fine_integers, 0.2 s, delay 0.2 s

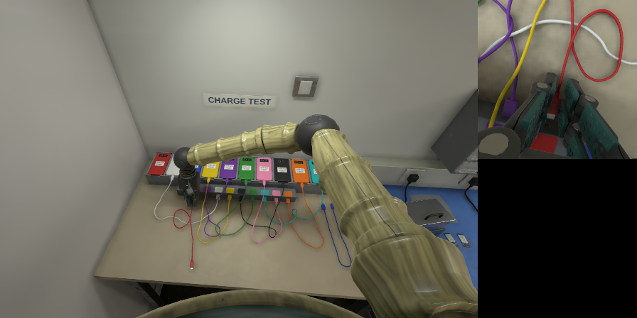R 750 66 838, -11 2 -99, 26 96 -1, 14. Base. Camera 130 -17 1676, 70 -14 -70, -19 -98 0
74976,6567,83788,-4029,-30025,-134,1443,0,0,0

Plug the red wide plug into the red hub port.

75291,6489,83763,-4036,-30019,-116,6,6,0,1
